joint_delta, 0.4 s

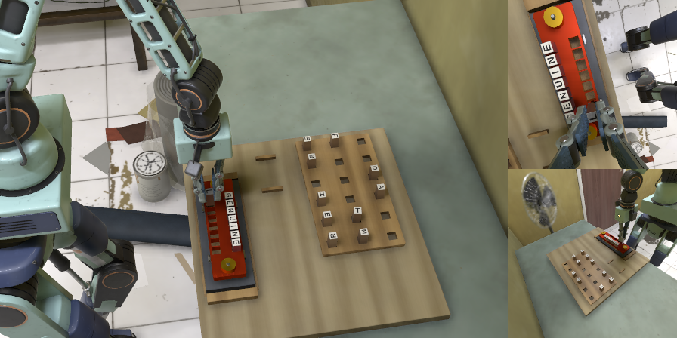R joints -22 22 -28 138 26 24 62, 352 -23 101, 1 0 -100, -100 1 -1, 14. Torso joints 408. Base. Camera 324 -823 1162, 9 62 -78, 99 -15 0

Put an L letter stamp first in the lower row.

R538525537502538472461486 B500500500
